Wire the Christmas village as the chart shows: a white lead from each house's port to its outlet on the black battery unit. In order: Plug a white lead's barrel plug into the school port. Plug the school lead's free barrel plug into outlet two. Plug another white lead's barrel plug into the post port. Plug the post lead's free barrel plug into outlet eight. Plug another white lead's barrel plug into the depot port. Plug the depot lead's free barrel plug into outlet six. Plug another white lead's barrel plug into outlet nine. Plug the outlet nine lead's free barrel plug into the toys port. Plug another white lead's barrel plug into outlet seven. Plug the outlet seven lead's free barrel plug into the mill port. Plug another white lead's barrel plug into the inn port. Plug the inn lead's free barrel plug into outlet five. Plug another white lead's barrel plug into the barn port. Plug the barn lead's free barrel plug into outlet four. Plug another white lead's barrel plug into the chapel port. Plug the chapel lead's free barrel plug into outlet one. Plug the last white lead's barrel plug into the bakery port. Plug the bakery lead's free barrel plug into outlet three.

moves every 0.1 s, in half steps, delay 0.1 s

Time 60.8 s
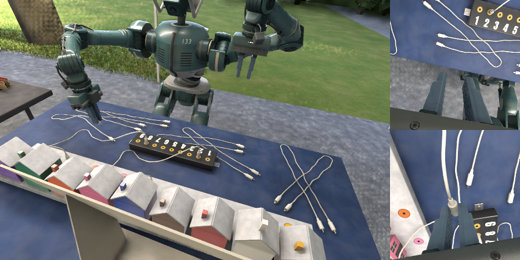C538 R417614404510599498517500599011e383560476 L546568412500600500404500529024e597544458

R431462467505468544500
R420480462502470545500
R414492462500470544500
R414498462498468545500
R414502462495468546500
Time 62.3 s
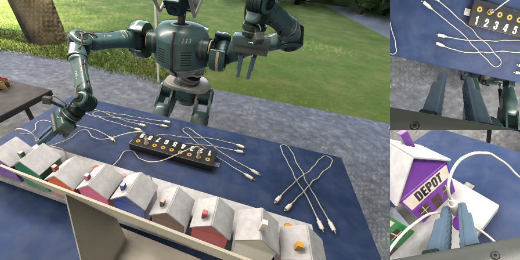C538 R373632384431556454444500583011e385570473 L546569412500600500404500529024e597545458

hold
hold
hold
R496508498
R494518499
R496522498
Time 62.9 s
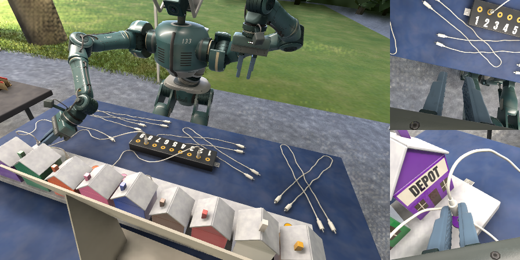C538 R372635384431557454445500583011e385571473 L546569412500600500404500529024e597545458

R500518500
R500516500
R500516500
R500516500
R501516503503500499500
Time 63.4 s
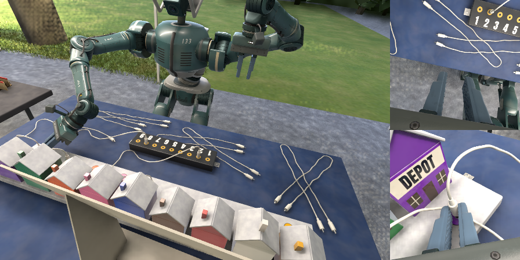C538 R372639384431556454445500583011e386574472 L546568412500600500404500529024e597545458

R501520503
R502524505504500495500
R502528505
R502532505
R502534505
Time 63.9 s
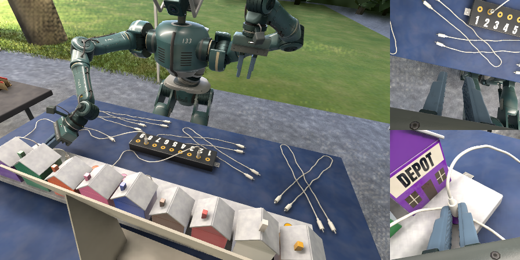C538 R372640384431556454445500583011e386575472 L546568412500600500404500529024e597545458

R502534505
R502534505
hold
R503526503505498493500e494514504
R501520503504498495500e493514506 Le499504497
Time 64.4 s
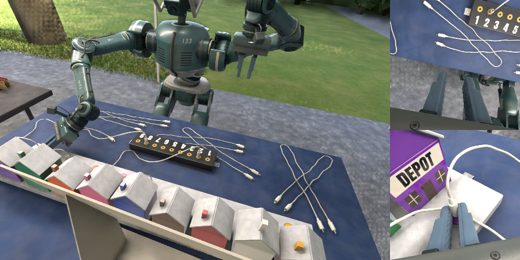C538 R372640384431555454445500583011e386576472 L546569412500600500404500529024e597545458

R502512501503500497500e497512503
R500508500e500504500
R500506500
R500506500501498498500
hold
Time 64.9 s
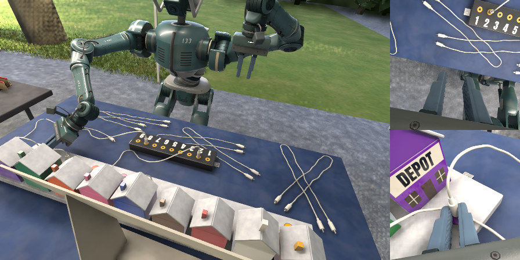C538 R372640384431556454445500583011e385577473 L546568412500600500404500529024e597545457

hold
R498508499503500499500
R496510498503500497500
R496514500502500495500
R496520500502500495500
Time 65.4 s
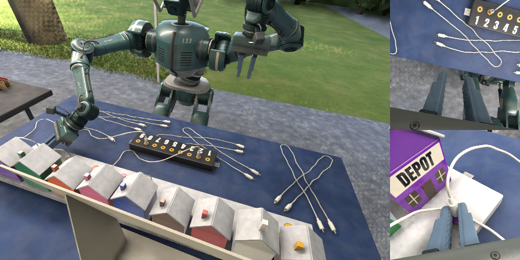C538 R372640384432557454444500583011e385577473 L546568412500600500404500529024e597545457

R497526503
R497530503
R497532503
R497534503
hold
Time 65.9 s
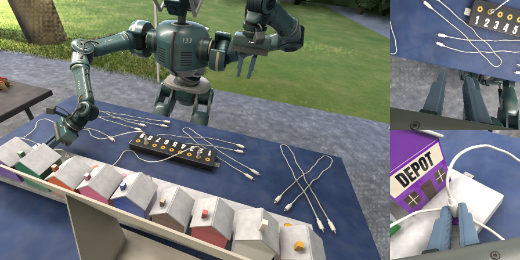C538 R371641384431556454445501583011e385578473 L546568412500600500404500529024e597545457

hold
R499522502
R499516502503500497500
R498508499503500499500
R498504499502500501500
R498502499
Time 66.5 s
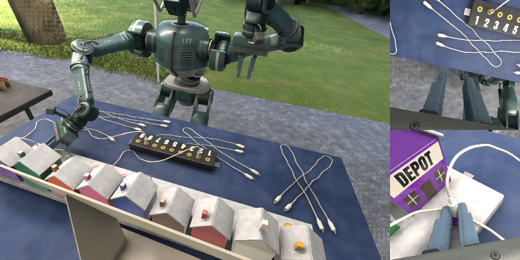C538 R371641384431556454445500583011e385578472 L546569412500600500404500529024e597545457

hold
hold
R498496499
R500488500
R502476501
R504466502
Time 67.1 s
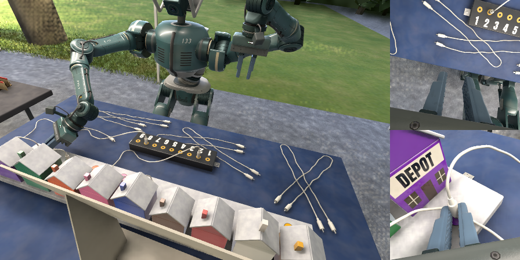C538 R372638384431556454445500583011e384576473 L546568412500600500404500529024e597545457

R504460502501500498500e496470505
R500450500
R500450500
R500456500
R500468500
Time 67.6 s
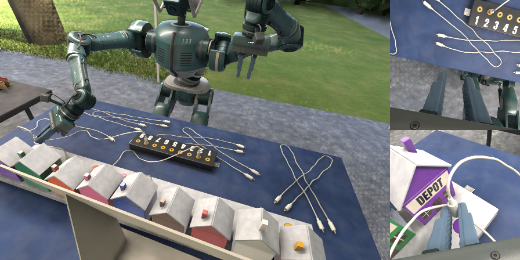C538 R372626384431556454445500583011e383569475 L546568412500600500404500529024e597545457

R500482500
R500492500
hold
hold
hold
R500514500
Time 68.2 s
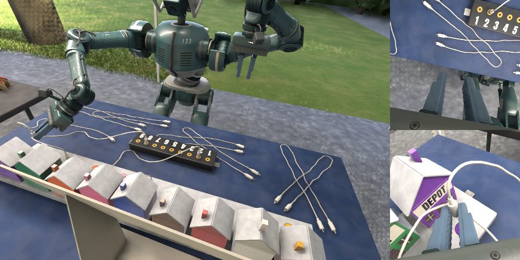C538 R372623384431556454444500583011e382568475 L546568412500600500404500529024e597545457

R500528500
R500540500
R500544500e508516492
R500542500
R500532500
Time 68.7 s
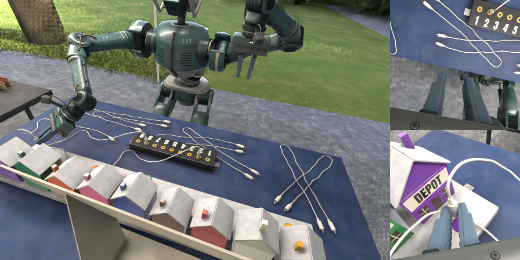C538 R372632384431556454445500583011e384572473 L546568412500600500404500529024e597545457

R502518501
hold
R500500500
hold
R501502503
R512502508
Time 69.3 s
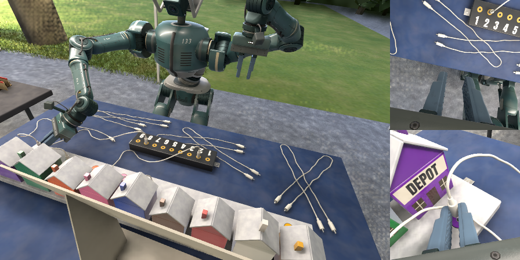C538 R372635384431556454445500583011e384574473 L546569412500600500404500529024e597545457

R522502514
R530504520
R533510524
R529512519
R519514511
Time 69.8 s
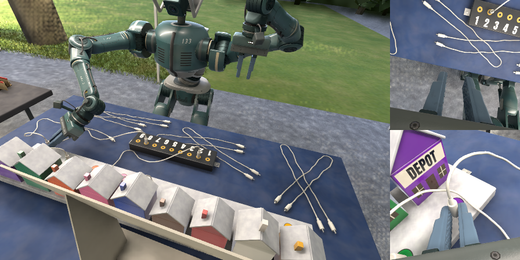C538 R379637389431556454444500583011e383574474 L546569412500600500404500529024e597545457

R511510505
hold
hold
hold
R486502492
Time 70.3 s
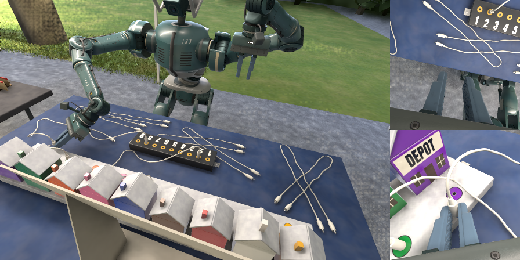C538 R381639390431556454445500583011e384574473 L546569412500600500404500529024e597545457

R474502484
R470502480
R468500479
R473500482e503502499
R480500487e503500497
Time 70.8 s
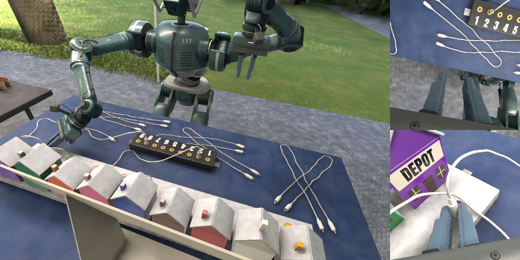C538 R373639385431557455445500583011e384576473 L546568412500600500404500529024e597545457

R490502493e503500499
Re501502498
R500504500
R499506502
R499512502
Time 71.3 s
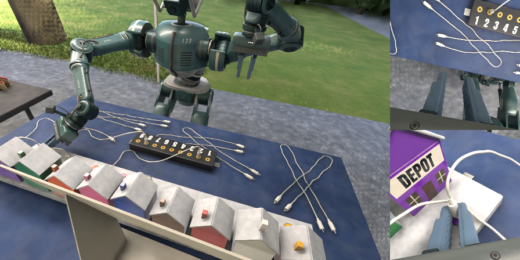C538 R372640384431556454445500583011e385576473 L546569412500600500404500529024e597545457

R501516503501500498500
R502520505503500497500
R502524505504500495500
R502526505
R502526505505500493500
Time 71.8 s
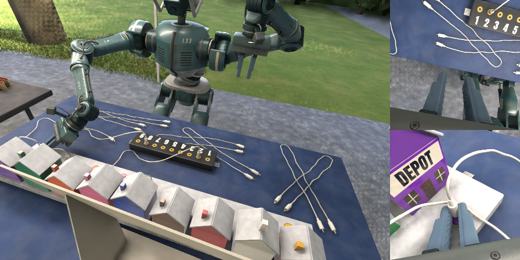C538 R372641384431556454445501583011e385578473 L546568412500600500404500529024e597545457

R502528505
R502524505506500496500
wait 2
R500520504505500498500
R501514503503500499500
R502510501502500501500
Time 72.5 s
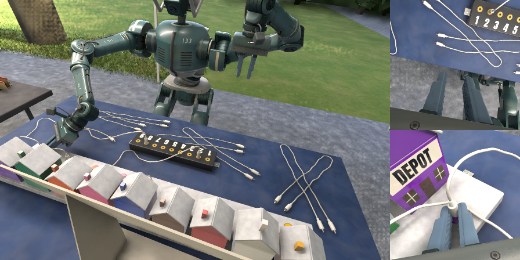C538 R372641384431556454445501583011e385578473 L546569412500600500404500529024e597545457

R500504500
hold
hold
R500502500502500501510
R500502500502500501505
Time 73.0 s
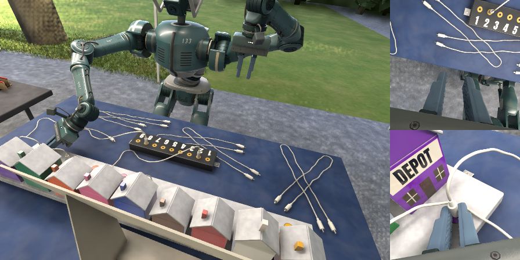C538 R372641384431556454445500583011e385578473 L546568412500600500404500529024e597545457

hold
R501500498
R501496498
R501490498
R500490500
